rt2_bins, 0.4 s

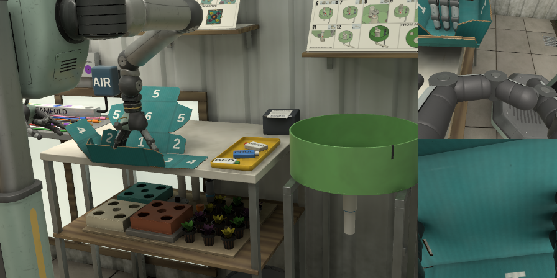R 459 -20 837, 0 1 -100, -1 100 1, 126, tips 0 -77 144, 23 74 146, 0 75 147, -23 75 146. L 354 262 922, 1 -88 -48, -100 -1 1, 107, tips 0 51 149, 23 22 99, 0 -73 145, -23 -61 148. Base. Camera -975 -1035 1371, 85 44 -28, 44 -89 -6

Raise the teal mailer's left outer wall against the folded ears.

0 122 128 124 128 128 128 14 128 128 129 128 128 128 128 127 128 128 128 129 128 128 128 128 128 128 39 128 128 128 128 128 128 128 128 128 128 128 128 128 128 128
